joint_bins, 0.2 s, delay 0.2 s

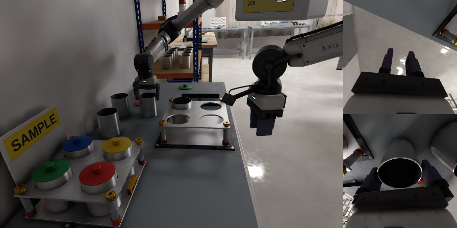R joints 29 53 -55 94 56 -75 -10, 443 -366 96, 0 -1 -100, 70 -72 0, 94. L joints 69 50 -100 105 69 -69 26, 460 252 178, 0 0 -100, -56 -83 0, 32. Torso joints 537. Base. Camera 951 528 471, -53 -74 -42, -79 60 -5

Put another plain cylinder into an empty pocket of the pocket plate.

128 128 128 129 128 128 128 206 128 128 128 128 128 128 128 88 128 128 128 128
